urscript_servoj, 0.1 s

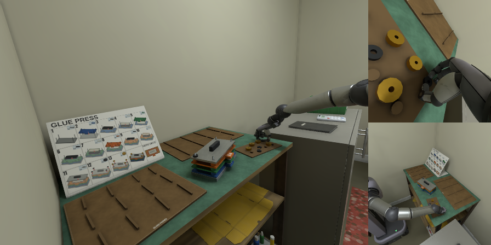R joints 119 62 36 69 -62 -33 -6, 583 -431 4, 0 0 -100, 100 0 0, 8, tips 14 24 91, 15 54 92, 5 36 62, -8 34 55. Torso joints 629. Base. Camera 155 427 366, 77 -59 -24, -62 -78 -10
servoj([2.0757, 1.0779, 0.6204, 1.1991, -1.0807, -0.5707, -0.1121])
rq_move(229)
set_thumb([0.014, 0.024, 0.091])
set_index([0.015, 0.054, 0.092])
set_middle([0.005, 0.036, 0.062])
set_ring([-0.008, 0.034, 0.055])
set_torso([0.629])
set_base([0.000, 0.000, 0.0000])

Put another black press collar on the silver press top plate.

servoj([2.0745, 1.0780, 0.6197, 1.2001, -1.0813, -0.5697, -0.1119])
rq_move(242)
set_thumb([0.015, 0.026, 0.089])
set_index([0.016, 0.050, 0.090])
set_middle([0.005, 0.036, 0.059])
set_ring([-0.008, 0.034, 0.053])
